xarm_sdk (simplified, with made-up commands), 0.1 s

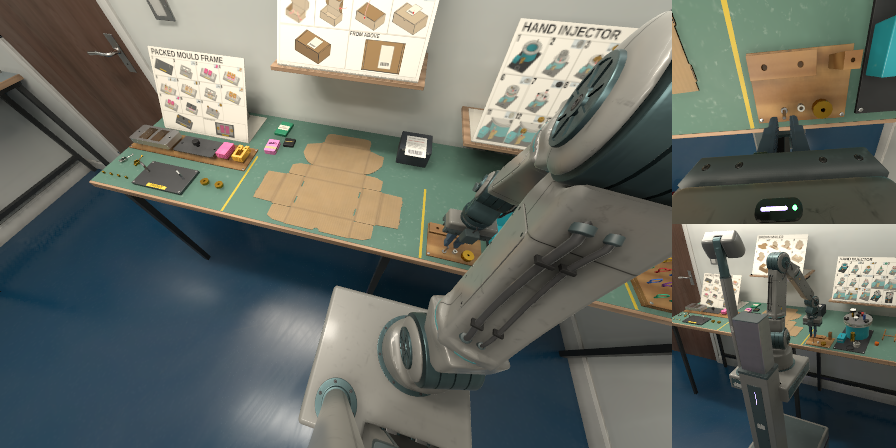R 364 -78 60, 0 0 -100, 0 -100 0, 16. Base. Camera -10 168 635, 51 14 -85, 26 -97 0
arm.set_servo_cartesian([363.9, -77.5, 59.9, 179.9, 0.1, 0.1])
arm.set_gripper_position(122)
base.move(0.0, 0.0, 0.0)

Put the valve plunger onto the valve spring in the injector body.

arm.set_servo_cartesian([362.9, -77.8, 38.8, 179.9, 0.1, 0.1])
base.move(0.1, 0.0, 0.0)
